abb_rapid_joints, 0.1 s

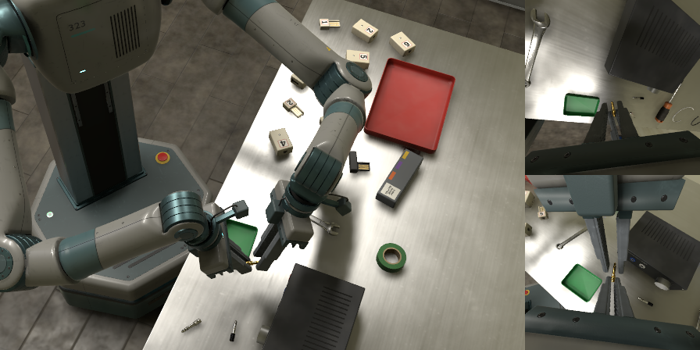R joints 65 21 -56 100 -111 90 3, 645 11 84, 17 41 -90, 90 -43 -2, 8. L joints 68 24 -55 90 82 -95 -58, 658 46 96, -1 -40 -92, 89 -42 17, 22. Torso joints 675. Camera 1147 -382 1393, -42 35 -84, 56 82 6
T_ROB_R: MoveAbsJ [64.6,20.9,-56.2,100.3,-111.4,89.6,2.7], vmax, fine, tool0;
T_ROB_R: g_MoveTo 7.7;
T_ROB_L: MoveAbsJ [68.3,23.7,-54.9,89.7,81.6,-94.7,-58.3], vmax, fine, tool0;
T_ROB_L: g_MoveTo 22.2;
Set_torso [674.8];

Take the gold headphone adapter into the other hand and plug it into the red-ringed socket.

T_ROB_R: g_MoveTo 0.4;
T_ROB_L: MoveAbsJ [68.5,23.6,-54.8,89.6,81.8,-94.9,-58.5], vmax, fine, tool0;
